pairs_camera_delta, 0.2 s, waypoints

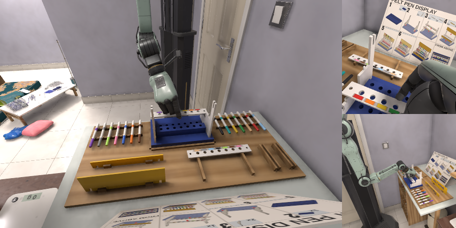R 28 -9 637, 35 70 62, 9 63 -77, 15, tips 20 32 149, 21 79 150, 9 53 78, -13 50 69. Base. Camera 489, -1 -79 -62

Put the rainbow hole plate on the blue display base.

position x=+0 y=+4 z=+3 rotation rx=+0.4 ry=+0.1 rz=-0.2 grip=-15 thumb thumb_x=+1 thumb_y=+6 thumb_z=-1 index index_x=+1 index_y=-6 index_z=-1 middle middle_x=+0 middle_y=+0 middle_z=+1 ring ring_x=+0 ring_y=+0 ring_z=+0 | base forward=+0 left=+0 turn_left=+0.0
